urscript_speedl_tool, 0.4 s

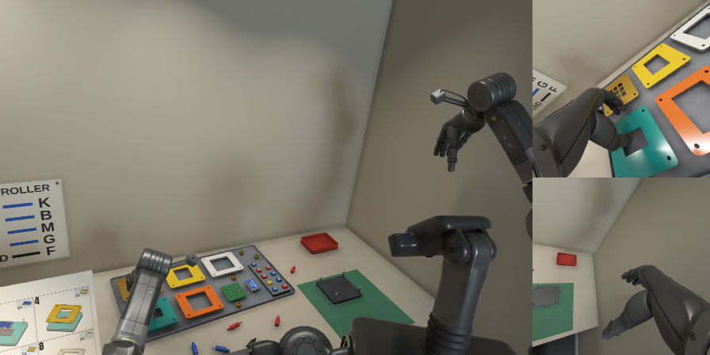R 498 305 945, 0 100 0, 14 0 99, 96, tips 15 -12 123, 21 106 124, 4 106 125, -13 107 122, -28 104 102. L -245 758 844, -1 100 2, 51 2 -86, 44, tips 15 -18 125, 24 -76 125, 6 -76 125, -10 -40 66, -22 -39 60. Base. Camera 1599, 4 39 92, 99 -10 0

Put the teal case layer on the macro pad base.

speedl(in_tool([0.000, 0.000, 0.000, 0.00, 0.00, 0.00]), a=5) # right
rq_move(0) # right
set_thumb([0.000, 0.000, 0.000]) # right
set_index([0.000, 0.000, 0.000]) # right
set_middle([0.000, 0.000, 0.000]) # right
set_ring([0.000, 0.000, 0.000]) # right
set_little([0.000, 0.000, 0.000]) # right
speedl(in_tool([-0.005, 0.000, 0.036, 0.00, 0.00, 0.00]), a=5) # left
rq_move(139) # left
set_thumb([0.000, 0.000, 0.000]) # left
set_index([0.000, 0.000, 0.000]) # left
set_middle([0.000, 0.000, 0.000]) # left
set_ring([0.000, 0.000, 0.000]) # left
set_little([0.000, 0.000, 0.000]) # left
set_base([0.000, 0.000, 0.000])
